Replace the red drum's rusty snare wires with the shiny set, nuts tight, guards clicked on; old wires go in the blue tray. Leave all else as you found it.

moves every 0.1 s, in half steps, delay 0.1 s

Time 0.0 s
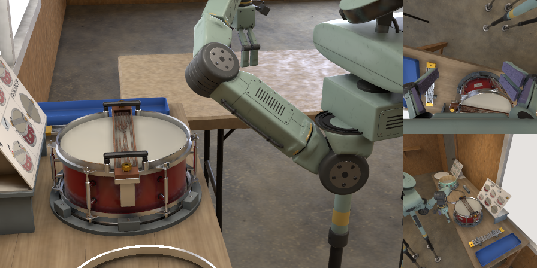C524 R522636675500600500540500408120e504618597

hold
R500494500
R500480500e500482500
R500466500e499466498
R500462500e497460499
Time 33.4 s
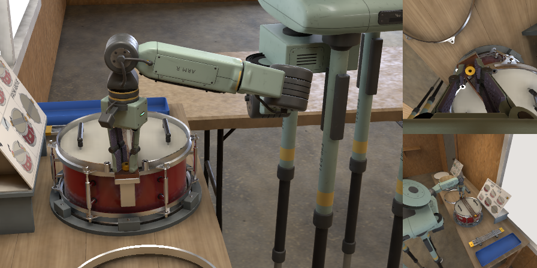C524 R458663574500600500402500521019e544624588

R500500500500394500500e498498501
R500500500500392500500e499504498
R499500498500392500500
R499500498500392500500e499504498
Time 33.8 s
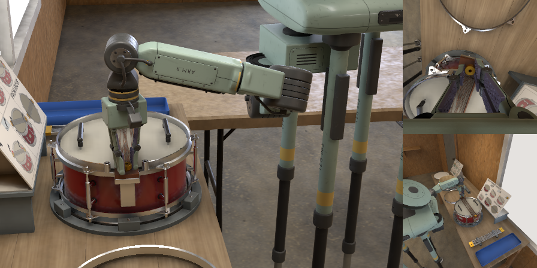C524 R458663574500600500418500443019e544624588

R499500498500394500500
R499500498500400500510e501500502
R499500498500438500508
R499500498500478500500
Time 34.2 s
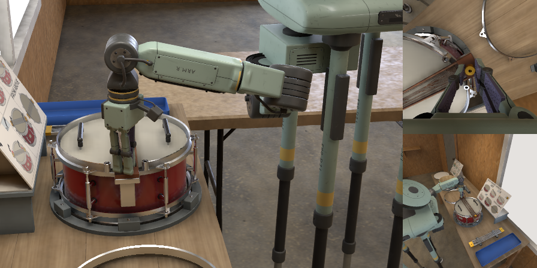C524 R458663574500600500470500405026e544625588

hold
R501500502500508500500
R500500500500546500500
R500500500500586500500
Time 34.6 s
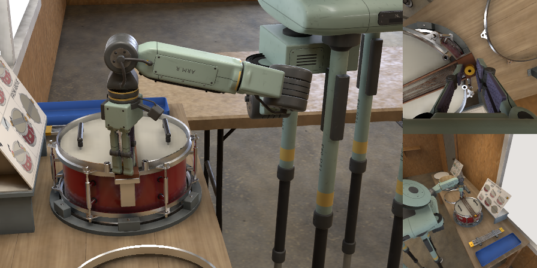C524 R458663574500600500458500409027e544625587

R498500501500602500500e491532486
R500502500500606500500
R500502500500608500500e499510496
R500500500500604500500e501496502
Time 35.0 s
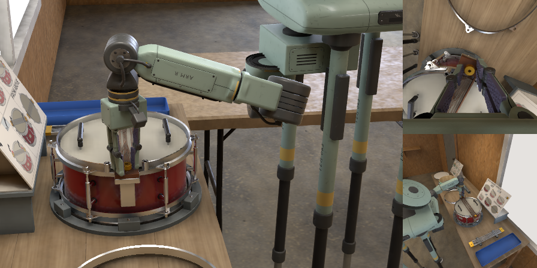C524 R458663574500600500406500467027e543630585

R500498500500606500500
R500500500500608500500e502502499
R500502500500608500500e503496501
R500500500500606500500
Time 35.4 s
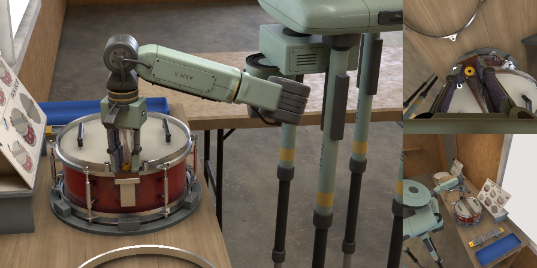C524 R458663574500600500416500555027e543630585

R500500500500608500500e503496501
R500500500500606500500
R500498500500606500500
R500500500500606500500e503496503
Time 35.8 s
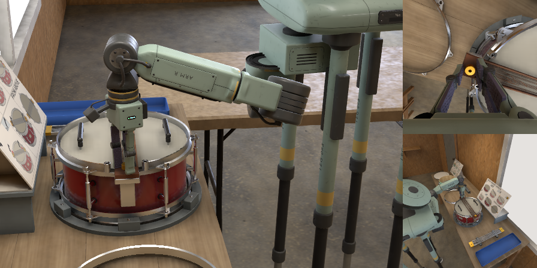C524 R458662574500600500472500596027e542632585

R500502500500608500500
R502498499500606500500e500500500
R500500500500606500500e505490503
R500500500500606500500
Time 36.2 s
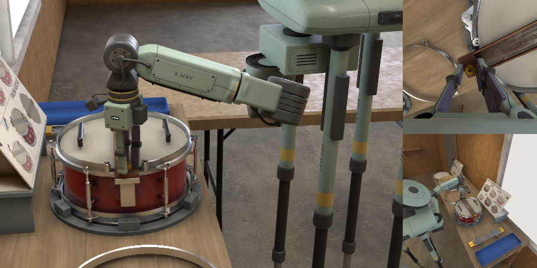C524 R458663574500600500551500586027e543630585

R500500500500606500500e503498501
R500502500500606500500e503494503
R500500500500608500500
R500498500500608500500e499504498
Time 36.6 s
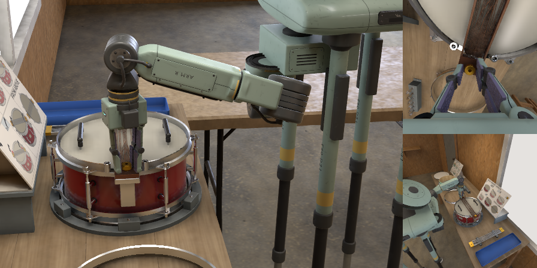C524 R458663574500600500599500512027e543631585

R500500500500608500500e503496501
R500500500500604500500
R500500500500606500500e501496502
R500502500500608500500e501494502
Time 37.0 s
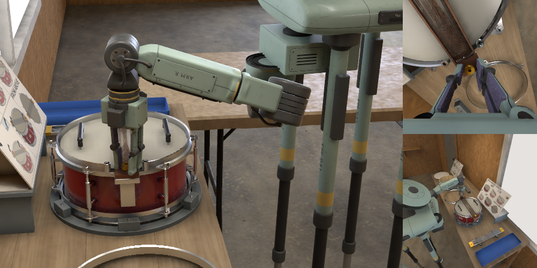C524 R458663574500600500583500444027e543630585

R500500500500606500500
R498500501500600500500
R500500500500562500500
R500500500500522500500
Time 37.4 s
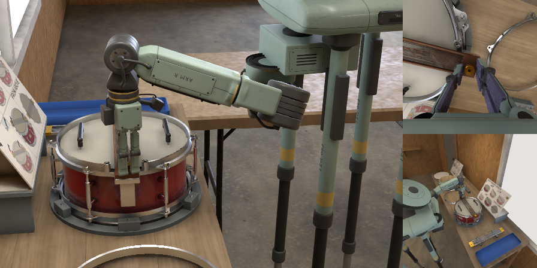C524 R458663574500600500530500405027e542633584

R500500500
R500500500500498500485
R500500500
hold
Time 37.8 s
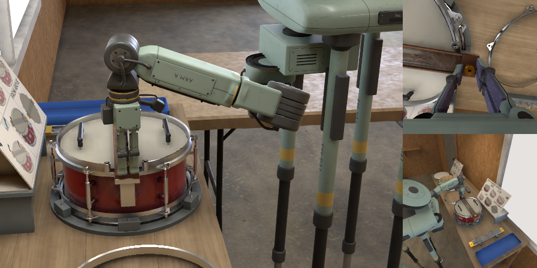C524 R458663574500600500529500404021e542633584

hold
hold
hold
hold
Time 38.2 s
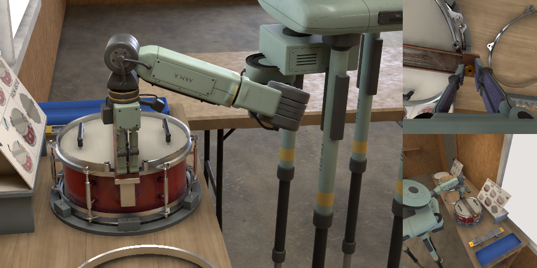C524 R458663574500600500530500404020e542633584

hold
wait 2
R499500498500456500500
R499500498500410500500
R499500498500394500500
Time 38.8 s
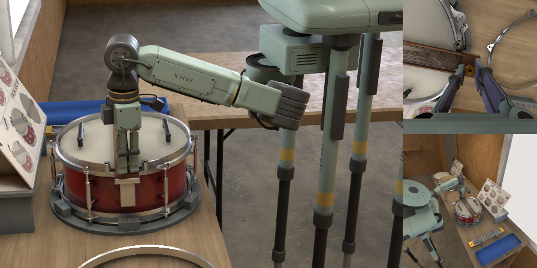C524 R458663574500600500559500419019e543631585

R501500497500392500500e508468512
R502500499500394500500
R502500499500394500500
R500500500499392498500e502488506
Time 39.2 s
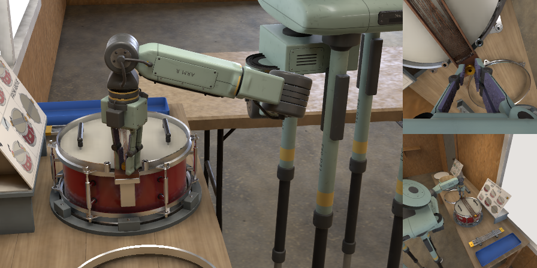C524 R458663574499600500597501477019e544625587

R500500500499392498500e498498501
R500500500500394500500
R500500500500392500500e500498500
R500500500500392500500
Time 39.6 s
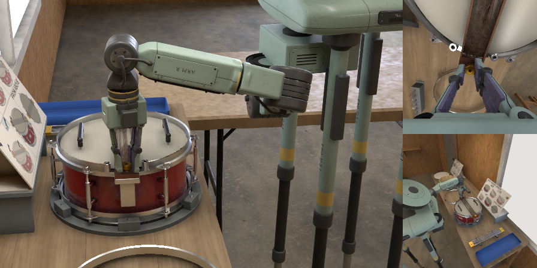C524 R458663574500600500583500555019e544624588

R500500500500394500500e500502500
R500500500500392500500e499506498
R500500500500392500500e500500500
R500500500500394500500e499504498
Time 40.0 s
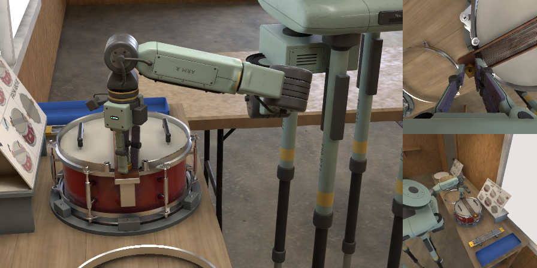C524 R458663574500600500517500599019e544624588

R500500500500392500500
R500500500500392500500e499506498
R498500501500394500500
R498500501500394500500e503494503
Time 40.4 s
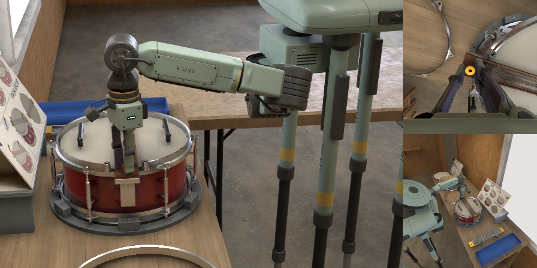C524 R458663574500600500440500580019e544624588

R497500499498392501500e499504498
R499500498500392500500
R499500498501394502500e504504499
R499500498498394501500e501504497
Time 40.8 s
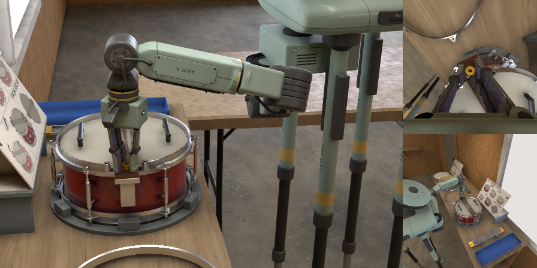C524 R458663574500600500401500511019e544625588

R499500498500392500500e499504498
R499502498500392500500e500500500
R499502498500394500500
R499502498500392500500e501490504
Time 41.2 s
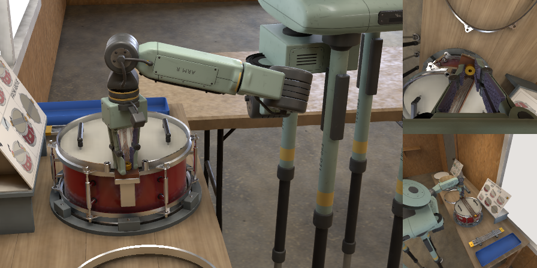C524 R458662574500600500424500435019e544624588

R499502498500400500510e499504498
R499502498500440500507
R501500497500480500500
hold
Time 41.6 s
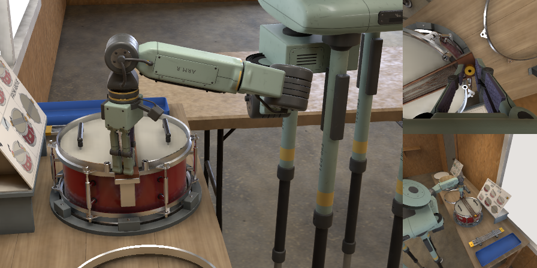C524 R458663574500600500471500404027e545624588

R500500500500506500500
R500500500499546498500
R500500500499588498500
R498500501500606500500
